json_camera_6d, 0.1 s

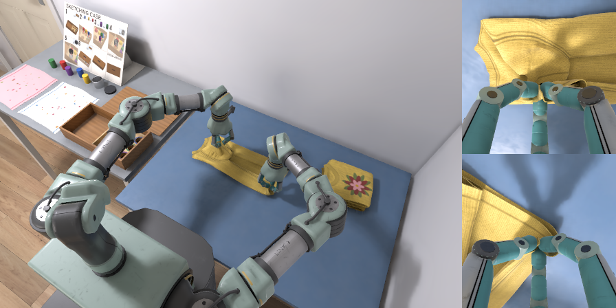R 150 120 1137, -2 61 80, -50 68 -53, 3, tips 0 -11 143, 7 4 142, -7 4 142. L -44 -45 1212, -1 61 79, 100 4 -1, 2, tips 0 10 143, 8 -4 143, -8 -3 143. Base. Camera 1016, 1 -61 -79
{"right": {"position": [0.150, 0.120, 1.137], "rotation": [0.866, 0.406, -0.292, -0.500, 0.684, -0.531], "gripper": 0.003, "thumb": [0.000, -0.011, 0.143], "index": [0.007, 0.004, 0.142], "middle": [-0.007, 0.004, 0.142]}, "left": {"position": [-0.044, -0.045, 1.212], "rotation": [0.036, -0.793, 0.608, 0.999, 0.037, -0.010], "gripper": 0.002, "thumb": [0.000, 0.010, 0.143], "index": [0.008, -0.004, 0.143], "middle": [-0.008, -0.003, 0.143]}, "base": [0.000, 0.000, 0.000]}

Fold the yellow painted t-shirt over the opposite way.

{"right": {"position": [0.151, 0.120, 1.137], "rotation": [0.866, 0.407, -0.292, -0.500, 0.684, -0.531], "gripper": 0.010, "thumb": [0.000, 0.007, 0.132], "index": [-0.015, -0.008, 0.126], "middle": [0.014, -0.008, 0.126]}, "left": {"position": [-0.043, -0.047, 1.212], "rotation": [0.036, -0.793, 0.608, 0.999, 0.038, -0.010], "gripper": 0.013, "thumb": [0.000, -0.008, 0.132], "index": [-0.015, 0.008, 0.125], "middle": [0.016, 0.009, 0.125]}, "base": [0.000, 0.000, 0.000]}
